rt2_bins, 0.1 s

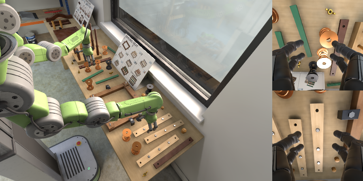R 564 -245 72, -1 0 -100, 3 100 0, 76, tips 18 -46 147, 18 46 147, -18 46 147, -18 -46 147. L 469 449 113, 0 0 -100, -1 100 0, 66, tips 18 41 147, 18 -41 147, -18 -41 147, -18 41 147. Base. Camera 192 -547 911, 42 51 -75, 83 -54 9

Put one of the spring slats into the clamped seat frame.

0 128 128 126 128 128 128 101 128 128 128 128 128 128 128 128 128 128 128 128 127 127 128 128 128 128 122 128 128 128 128 128 128 128 128 128 128 128 128 128 128 128
